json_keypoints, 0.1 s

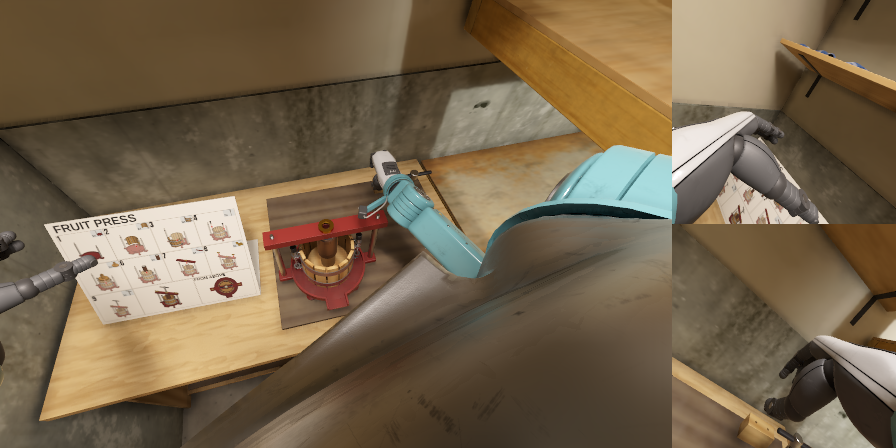R 426 -463 256, 49 -26 -83, 70 -46 55, 21, tips 15 21 124, 15 72 125, 6 44 74. L 433 120 489, 55 -77 -32, -81 -59 1, 96, tips 15 12 123, 21 -106 124, 4 -106 125. Base. Head -39 55. Camera 71 -45 801, 44 -36 -82, -63 -77 0
{"right": {"points": [367.4, -431.8, 355.9, 411.5, -453.3, 244.4, 440.4, -472.4, 267.3], "thumb": [15.1, 21.3, 124.5], "index": [15.5, 71.9, 125.3], "middle": [5.8, 43.6, 74.0]}, "left": {"points": [366.2, 212.7, 527.8, 385.7, 86.5, 489.7, 479.7, 154.4, 489.0], "thumb": [15.1, 11.9, 123.1], "index": [21.2, -105.6, 124.3], "middle": [4.1, -106.2, 125.3]}, "base": [0.0, 0.0, 0.000], "head": [-0.686, 0.961]}

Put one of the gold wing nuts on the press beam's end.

{"right": {"points": [356.0, -477.9, 347.9, 390.4, -500.1, 233.6, 416.4, -518.0, 250.5], "thumb": [15.0, 23.3, 124.5], "index": [15.5, 69.9, 125.3], "middle": [6.8, 43.6, 74.1]}, "left": {"points": [366.3, 212.5, 528.0, 385.7, 86.2, 489.9, 479.7, 154.2, 489.2]}, "base": [-0.2, -0.1, 0.000], "head": [-0.685, 0.961]}
